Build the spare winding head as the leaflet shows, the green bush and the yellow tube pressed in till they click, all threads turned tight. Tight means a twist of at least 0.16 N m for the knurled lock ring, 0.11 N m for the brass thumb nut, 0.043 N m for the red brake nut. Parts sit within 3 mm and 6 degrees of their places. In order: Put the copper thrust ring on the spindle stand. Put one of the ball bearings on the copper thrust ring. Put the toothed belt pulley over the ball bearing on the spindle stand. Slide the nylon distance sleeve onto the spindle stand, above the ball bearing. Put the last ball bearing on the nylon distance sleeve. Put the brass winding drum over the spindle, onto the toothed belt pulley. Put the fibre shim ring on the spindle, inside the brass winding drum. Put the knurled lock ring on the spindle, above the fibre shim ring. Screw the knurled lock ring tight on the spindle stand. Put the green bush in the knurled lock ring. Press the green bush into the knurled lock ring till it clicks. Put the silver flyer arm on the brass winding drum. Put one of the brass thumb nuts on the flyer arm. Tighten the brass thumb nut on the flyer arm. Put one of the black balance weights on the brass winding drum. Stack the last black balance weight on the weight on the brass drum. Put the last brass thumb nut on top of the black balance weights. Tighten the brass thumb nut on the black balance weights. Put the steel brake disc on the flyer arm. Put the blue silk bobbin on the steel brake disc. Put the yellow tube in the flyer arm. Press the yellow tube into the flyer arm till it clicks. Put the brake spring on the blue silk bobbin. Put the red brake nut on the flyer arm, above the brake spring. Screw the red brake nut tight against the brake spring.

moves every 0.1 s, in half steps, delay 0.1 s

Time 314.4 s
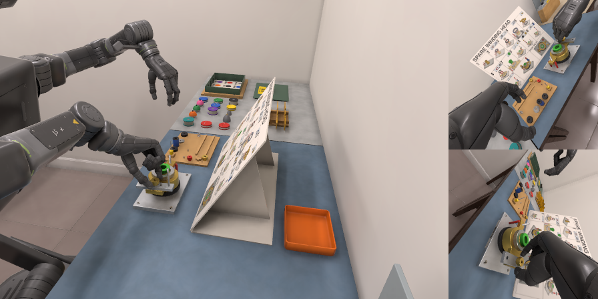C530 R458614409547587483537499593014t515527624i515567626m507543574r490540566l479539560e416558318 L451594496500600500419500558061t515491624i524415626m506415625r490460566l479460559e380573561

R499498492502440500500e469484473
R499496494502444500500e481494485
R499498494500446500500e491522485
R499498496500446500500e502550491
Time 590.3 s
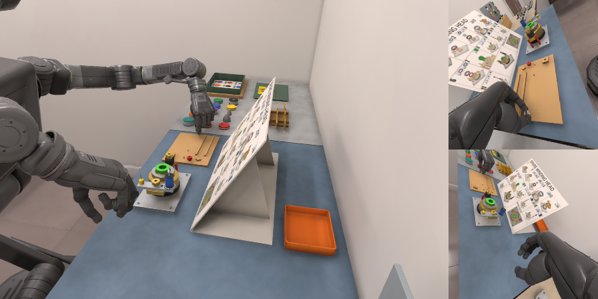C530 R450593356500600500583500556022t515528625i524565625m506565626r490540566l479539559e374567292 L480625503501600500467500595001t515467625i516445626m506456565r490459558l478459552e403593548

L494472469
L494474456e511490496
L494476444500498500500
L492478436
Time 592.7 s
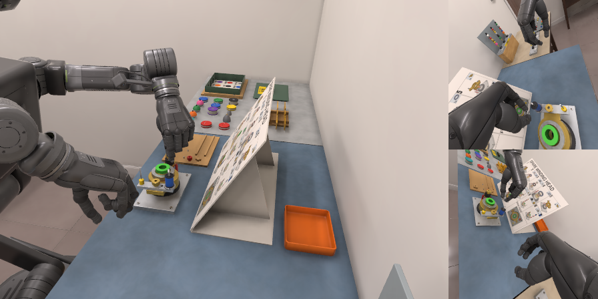C530 R450594355500600500583500556022t515528625i524565625m506565626r490540566l479539559e374567292 L469598411500600500458500591001t515467625i516445626m506455564r490459558l478459552e435580503

L495500472
L495506483
L497506492
L498504500
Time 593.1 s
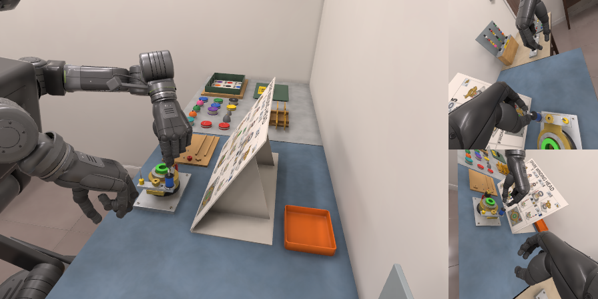C530 R450594355500600500583500556022t515528625i524565625m506565626r490540566l479539559e374567292 L468599406501600500458500591001t515467625i516445626m506455564r490459558l478459552e436579497

hold
L498498502
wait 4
L497498505t502492498i501507498r500499500
hold
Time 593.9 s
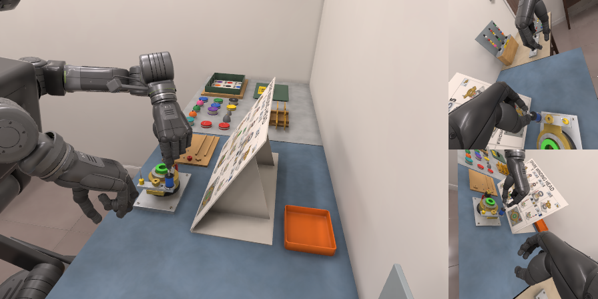C530 R450594355500600500583500556022t515528625i524565625m506565626r490540566l479539559e374567292 L469599406501600500458500591001t515467625i516445626m506455564r490459558l478459552e436580497

hold
hold
hold
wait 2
L498498502
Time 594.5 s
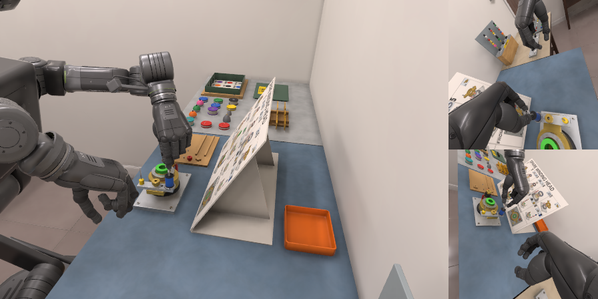C530 R450594355500600501583500556022t515528625i524565625m506565626r490540566l479539559e374567292 L468599406501600500458500591001t516466625i516445626m506455564r490458558l478459552e436580498

L498500502
L498504502
L498508502
L498508502t500492498
L496508503
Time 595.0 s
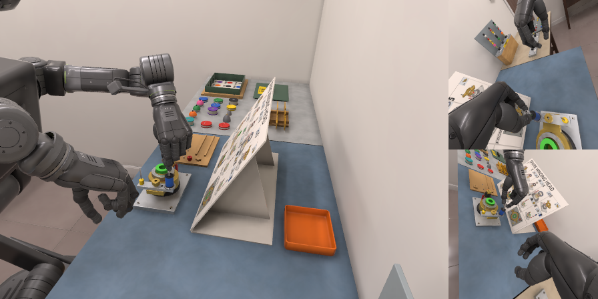C530 R450594355500600501583500556022t515528625i524565625m506565626r490540566l479539559e374567292 L469601406501600500458500591001t516466625i516445626m506455564r490458558l478459552e436581498

L496508503
L498510502
L498510502
L498510502
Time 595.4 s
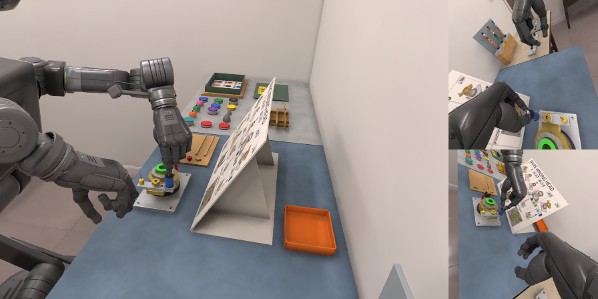C530 R450594355500600501583500556022t515528625i524565625m506565626r490540566l479539559e374567292 L468603406501600500458500591001t516466625i516444626m506455564r490458558l478459552e436582498

L498508502
L498508502
L496506503
hold
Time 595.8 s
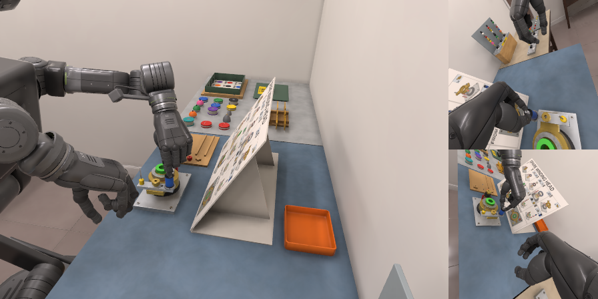C530 R450594355500600501583500556022t515528625i524565625m506565626r490540566l479539559e374567292 L468605406501600500458500591001t516466625i516444626m506455564r490458558l478459552e436583498

hold
L498498502
hold
Lt500495498i501506498
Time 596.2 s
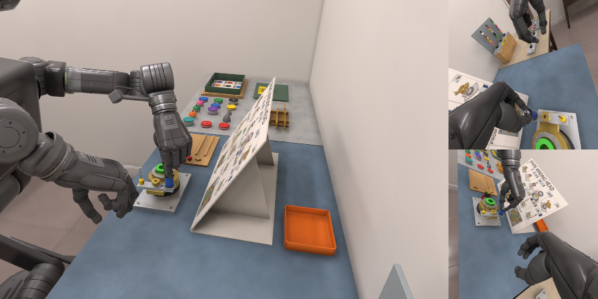C530 R450594355500600501583500556022t515528625i524565625m506565626r490540566l479539559e374567292 L468605406501600500458500591001t516466625i516444626m506455564r490458558l478459552e436584499

Lt500498499i500502499
Lt500501500i500499500
Lt500501500i500499500
Lt500502500i500498500
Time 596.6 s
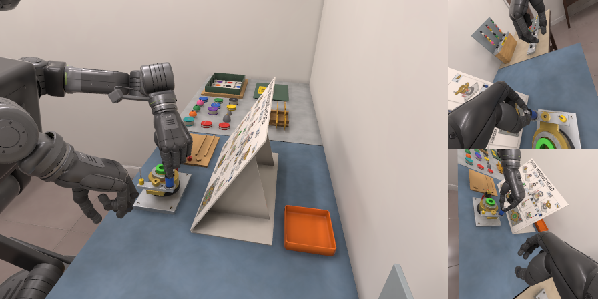C530 R450594355500600501583500556022t515528625i524565625m506565626r490540566l479539559e374567292 L468605406501600500458500591003t515467624i516443626m506455564r490458558l478459552e436584499

Lt500502500i500498500
Lt500505500i499494499m500500502r500500501l500500501
Lt500502500m500501505r500500503
Lt500499500m500500504r500500504l501503503
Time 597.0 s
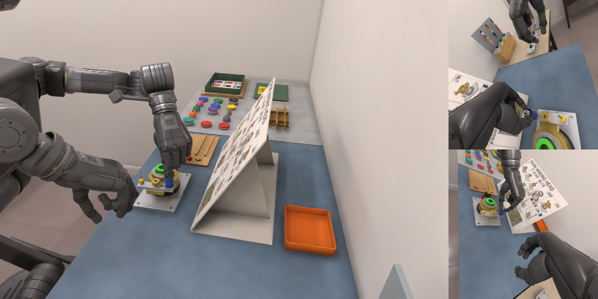C530 R450594355500600500583500556022t515528625i523565625m506565626r490540566l479539559e374567292 L468605406501600500458500591008t515471624i516439625m507455566r490458558l478459553e436584499

Li500499500m500501506r500500504l501503504
Lm500501505r500500502
Lr500500502
Lm500500502r500500502l500500501
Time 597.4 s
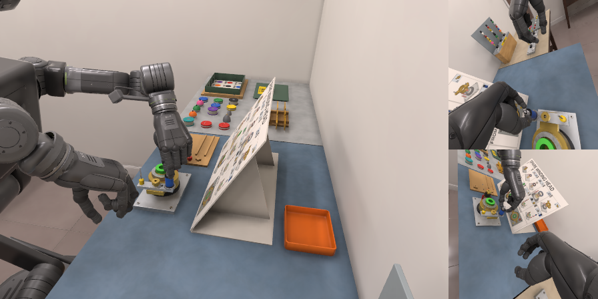C530 R450594355500600500583500556022t515528625i524565625m506565626r490540566l479539559e374567292 L468605406501600500458500591007t515469624i515437625m507457573r490458563l479462557e436584499

hold
Lr500501501l500499501
Lr500501501
Rt500499500i500502501m500499499 Ll501499501
Rt500491502i499512503m499492494 Lr500501501l501499501
Rt500476502i497526502m499481477 Ll500500501
Rt500466499i496533498m500480462 Ll500500501
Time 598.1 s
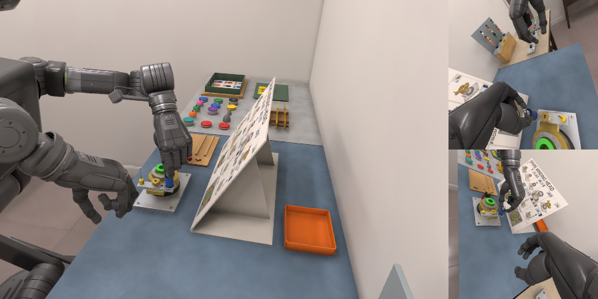C530 R450594355500600501583500556025t515526625i523570627m506562623r490540566l479539559e374567292 L468605406501600500458500591007t515469624i515437625m507457574r490459565l479461559e436584499

Rt500470496i494527495m502490464
Ri494514496m501499476
Rm500500488
hold
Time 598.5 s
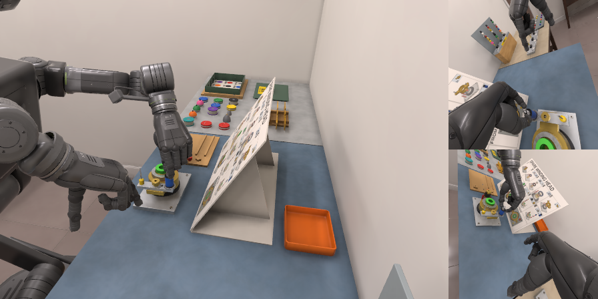C530 R450594355500600501583500556069t514490623i517604624m506544580r490540566l479539559e374567292 L468605406501600500458500591007t515469624i515437625m507457574r490460566l479461559e436584499

Rt501499500
Rm500500499
hold
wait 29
L498484502
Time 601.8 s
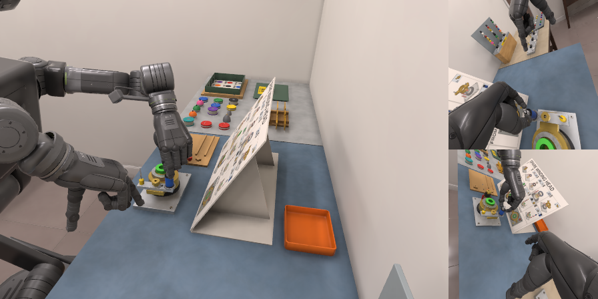C530 R450594355500600501583500556072t515488623i515605624m506544574r490540566l479539559e374567292 L468605406501600500458500591007t515469624i515437625m507457574r490460566l479461559e436584499

L497468505500498500500
L494456521500496500500
L490458543500492500500e496474531
L483470572500488500500
